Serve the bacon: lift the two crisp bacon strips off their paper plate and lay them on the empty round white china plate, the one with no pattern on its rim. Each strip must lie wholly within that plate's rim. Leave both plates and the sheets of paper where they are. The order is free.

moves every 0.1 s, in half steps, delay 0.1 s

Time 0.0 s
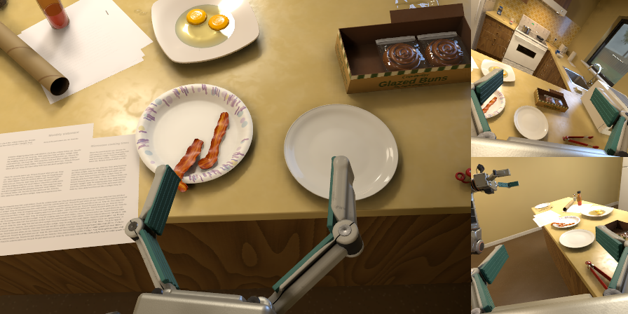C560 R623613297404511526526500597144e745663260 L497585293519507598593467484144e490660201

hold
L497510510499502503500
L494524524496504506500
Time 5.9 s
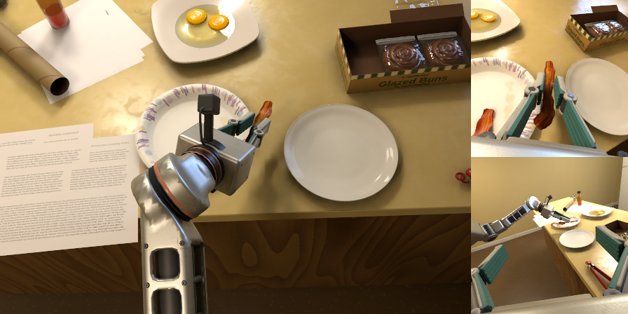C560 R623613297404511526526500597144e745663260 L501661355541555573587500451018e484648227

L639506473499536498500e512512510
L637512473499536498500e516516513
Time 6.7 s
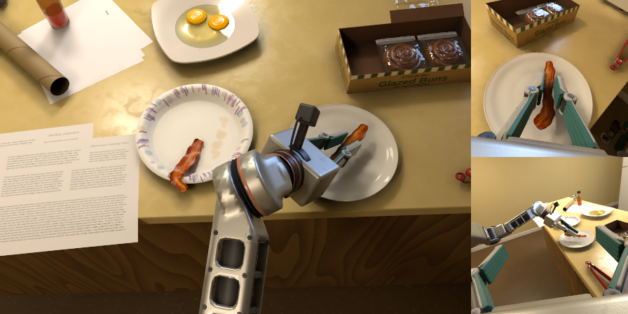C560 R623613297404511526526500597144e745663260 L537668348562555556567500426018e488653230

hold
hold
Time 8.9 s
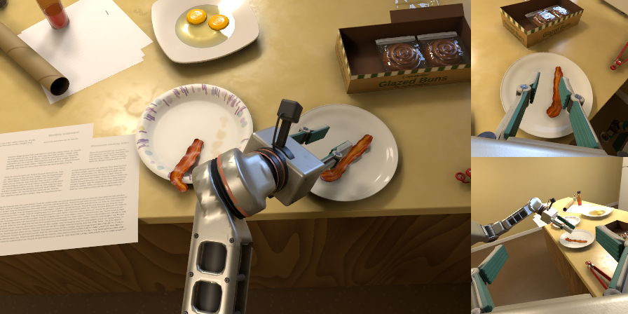C560 R623613297404510526526500597144e745663260 L527662346558556558571500429036e485650228

L358492490495476504500
L355498489495476504500
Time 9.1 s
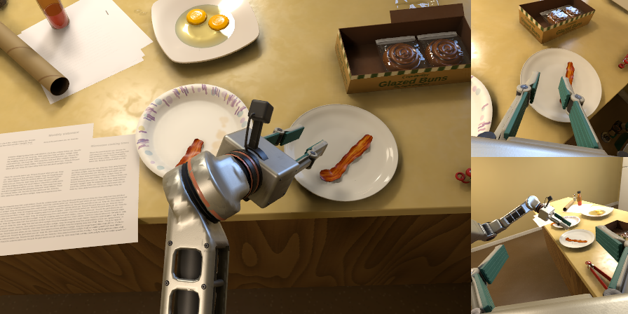C560 R623613297404511526526500597144e745663260 L516660345554558561575499434036e483647225

L357500488495476504500
L355500489495476504500e479470478
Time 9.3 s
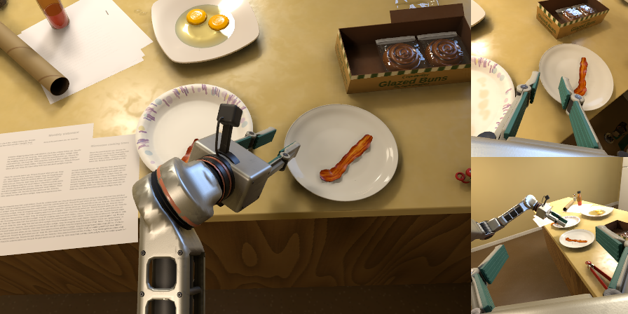C560 R623613297404511526526500597144e745663260 L505660345550559564579499439036e480644222

L355504489493476505500e482472481
L357504488493476505500e484474487
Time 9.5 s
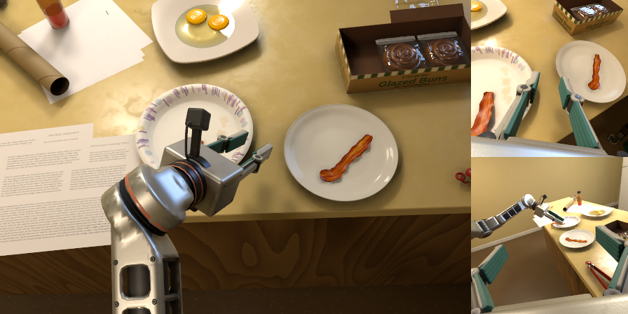C560 R623613297404511526526500597144e745663260 L494660344545560566583499444036e479642220

L362510489495476504500
L371514490495476504500
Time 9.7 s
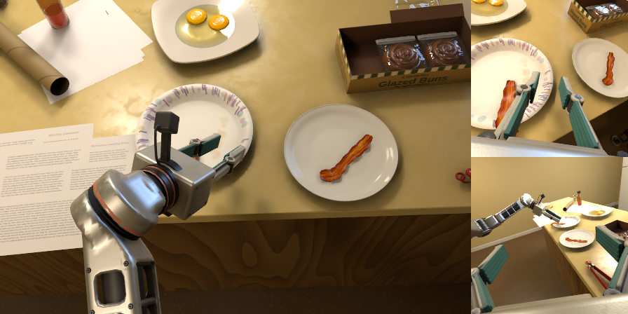C560 R623613297404511526526500597144e745663260 L482661343541562567586499449036e477640219

L393516492495480504500
L419514493497486503500
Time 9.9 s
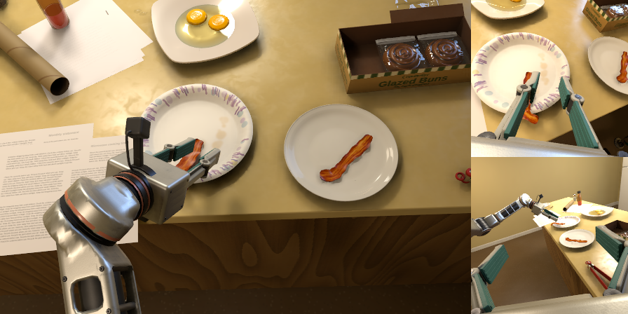C560 R623613297404511526526500597144e745663260 L472662342536563569589499455036e476638219

L452510496
L476506498499496503500
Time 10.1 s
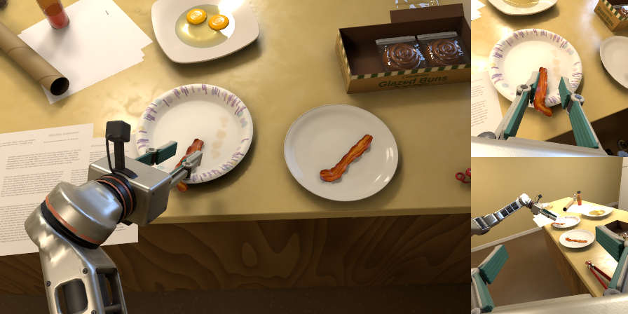C560 R623613297404511526526500597144e745663260 L466663342533563570591499458036e476637219

hold
hold
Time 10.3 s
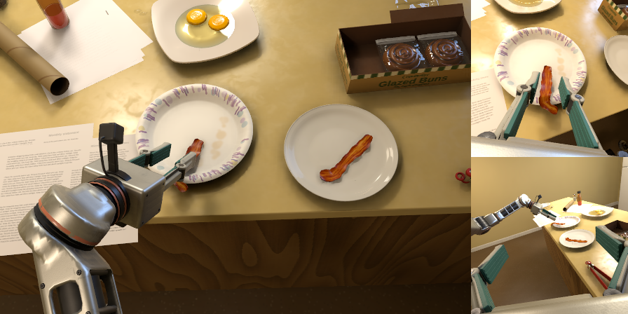C560 R623613297404511526526500597144e745663260 L464663341532564570591499459036e475636219

hold
L506514511
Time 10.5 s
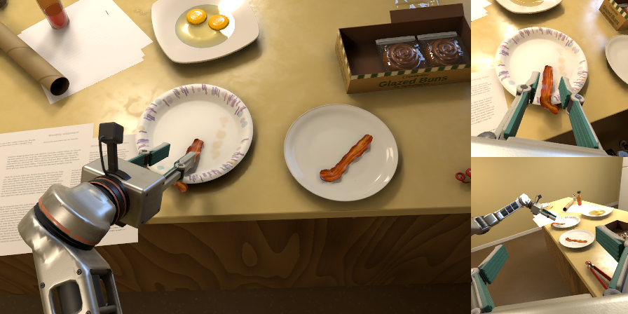C560 R623613297404511526526500597144e745663260 L464663341532564570591500459036e475636219

L510530522500498500500
L516548532
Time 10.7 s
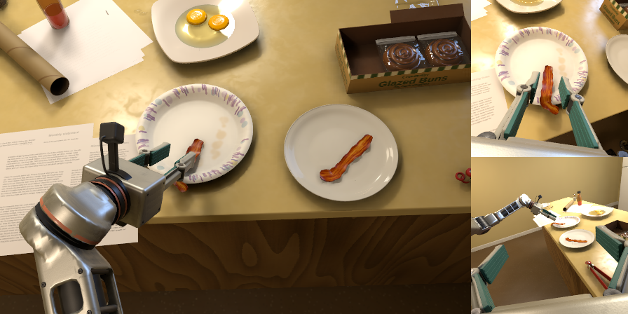C560 R623613297404511526526500597144e745663260 L464664342532564570591500459036e475636219

L515556535
L511554526
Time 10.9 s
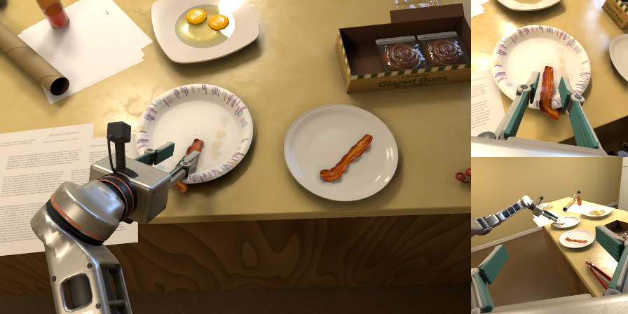C560 R623613297404511526526500597144e745663260 L466668345531564570591500459036e476638221

L508542516
L503526508
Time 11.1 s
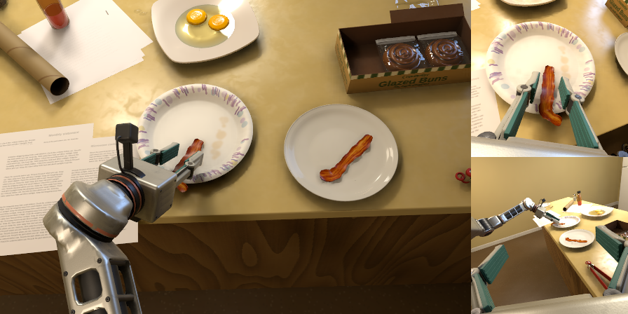C560 R623613298404511526526500597144e745663260 L466672347531564570591500459036e478640223

L501514504
hold
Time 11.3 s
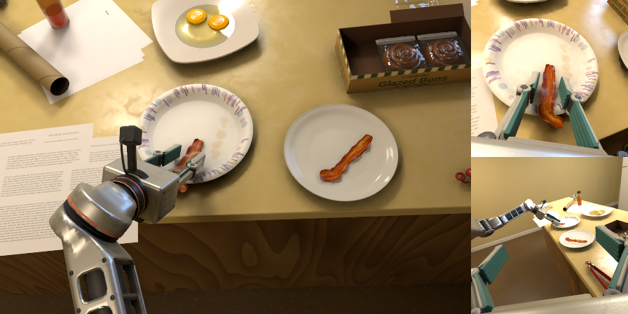C560 R623613297404511526526500597144e745663260 L467674347531564570591500460036e479641224

L500502500500500500490
L500500500
